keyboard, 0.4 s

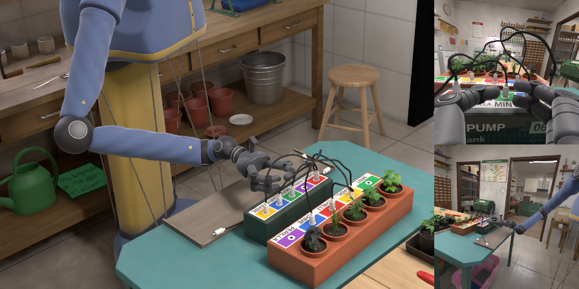R 126 979 1567, 63 4 -78, -78 -4 -63, 22, tips 0 -23 159, 15 21 160, -15 21 160. Base. Camera 1878, -3 47 88, 100 7 0

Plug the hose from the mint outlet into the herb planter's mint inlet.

> a20 r6 w15 k2 q6 j7 B 0 0 -0.1
